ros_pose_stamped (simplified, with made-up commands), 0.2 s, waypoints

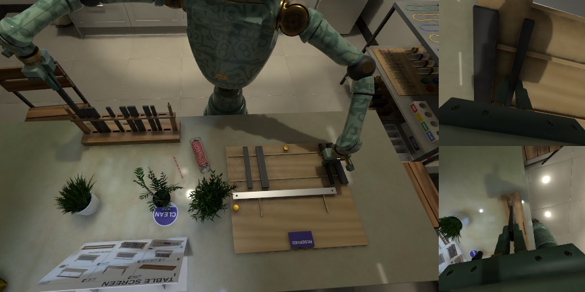R 532 -541 366, 2 -1 -100, -92 -40 -2, 9. L 291 610 26, -1 0 -100, 39 -92 -1, 16. Base. Camera 899 243 1013, -46 -14 -88, -34 94 2
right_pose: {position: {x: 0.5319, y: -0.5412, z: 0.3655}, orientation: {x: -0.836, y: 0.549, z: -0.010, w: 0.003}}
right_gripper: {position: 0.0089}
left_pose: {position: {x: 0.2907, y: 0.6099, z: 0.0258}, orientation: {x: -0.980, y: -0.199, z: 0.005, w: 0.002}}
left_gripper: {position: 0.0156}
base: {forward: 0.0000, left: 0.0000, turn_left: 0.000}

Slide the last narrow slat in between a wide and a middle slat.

right_pose: {position: {x: 0.5324, y: -0.5417, z: 0.3592}, orientation: {x: -0.836, y: 0.549, z: -0.008, w: 0.005}}
right_gripper: {position: 0.0000}
left_pose: {position: {x: 0.2910, y: 0.6097, z: 0.0264}, orientation: {x: -0.980, y: -0.199, z: 0.005, w: 0.003}}
left_gripper: {position: 0.0000}
base: {forward: 0.0001, left: -0.0002, turn_left: 0.000}
